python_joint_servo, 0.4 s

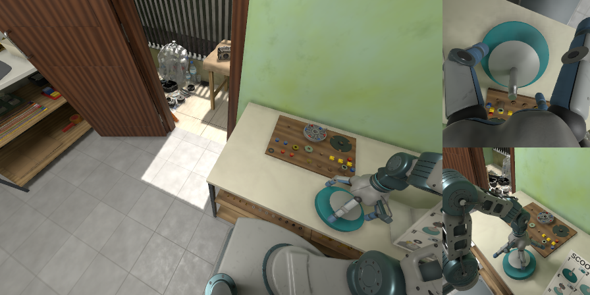R joints 72 -70 7 134 0 39 -63, 386 -169 890, 0 0 -100, 48 88 0, 141, tips 0 -80 157, 124 0 138, 0 80 158, -124 0 138. Torso joints 583. Base. Camera 3 192 1543, 51 23 -83, 41 -91 0
arm.servo_j([1.262, -1.228, 0.121, 2.334, 0.003, 0.685, -1.108])
arm.gripper.move(0.141)
arm.move_thumb(0.000, -0.080, 0.157)
arm.move_index(0.124, 0.000, 0.138)
arm.move_middle(0.000, 0.080, 0.158)
arm.move_ring(-0.124, 0.000, 0.138)
torso.move(0.583)
base.move(0.000, 0.000, 0.000)

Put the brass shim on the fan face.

arm.servo_j([1.031, -1.172, 0.281, 2.092, 0.003, 0.766, -1.106])
arm.gripper.move(0.105)
arm.move_thumb(0.000, -0.060, 0.157)
arm.move_middle(0.000, 0.062, 0.158)
